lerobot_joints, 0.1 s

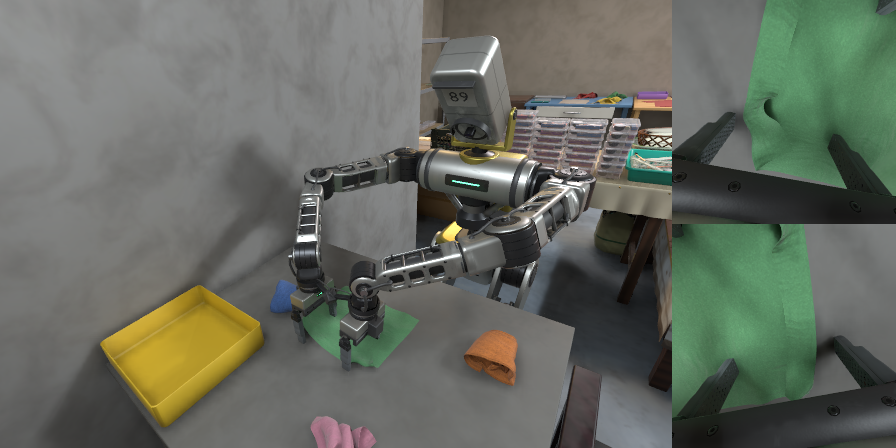R joints 90 32 -106 74 95 -72 -51, 538 -182 15, 2 5 -100, 100 5 3, 110. L joints 90 -3 -110 54 104 -69 -34, 528 -42 15, 2 -8 -100, -100 -5 -2, 107. Torso joints 331. Base. Camera 943 330 637, -63 -63 -45, -68 73 -8
{"right_j1.pos": 89.6, "right_j2.pos": 32.0, "right_j3.pos": -105.6, "right_j4.pos": 74.4, "right_j5.pos": 95.3, "right_j6.pos": -71.8, "right_j7.pos": -51.1, "right_grip.pos": 100, "left_j1.pos": 90.2, "left_j2.pos": -2.6, "left_j3.pos": -110.4, "left_j4.pos": 53.6, "left_j5.pos": 104.4, "left_j6.pos": -69.2, "left_j7.pos": -33.5, "left_grip.pos": 97, "t1.pos": 331.2, "forward.pos": 0.0, "left.pos": 0.0, "turn_left.pos": 0.0}

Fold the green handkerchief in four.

{"right_j1.pos": 89.4, "right_j2.pos": 31.7, "right_j3.pos": -105.6, "right_j4.pos": 73.8, "right_j5.pos": 95.2, "right_j6.pos": -71.5, "right_j7.pos": -51.4, "right_grip.pos": 100, "left_j1.pos": 89.9, "left_j2.pos": -2.9, "left_j3.pos": -110.4, "left_j4.pos": 53.0, "left_j5.pos": 104.2, "left_j6.pos": -69.1, "left_j7.pos": -33.8, "left_grip.pos": 100, "t1.pos": 330.8, "forward.pos": 0.0, "left.pos": 0.0, "turn_left.pos": 0.0}
